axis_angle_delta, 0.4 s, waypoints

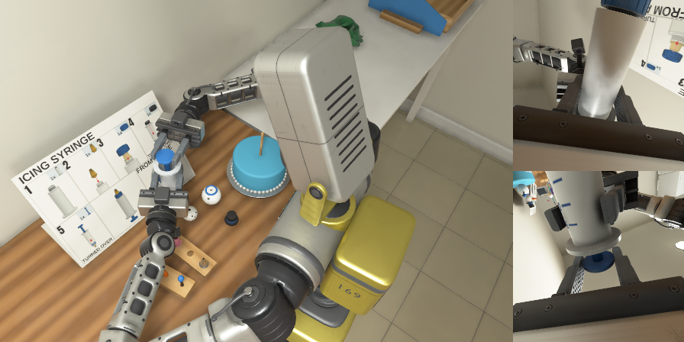R 431 4 1159, -26 97 5, -97 -26 0, 42. L 436 -6 1094, 50 -87 6, 87 50 0, 45. Base. Camera -20 452 1915, 26 -55 -79, -86 -50 6

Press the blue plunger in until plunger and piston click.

right position: 0.0 0.0 -2.0; rotation: 0.92 -0.03 0.40 0.4; gripper: 3.2
left position: 0.0 0.0 0.1; rotation: -0.59 -0.80 0.10 0.2; gripper: 3.5
base: 0.0 0.0 0.0
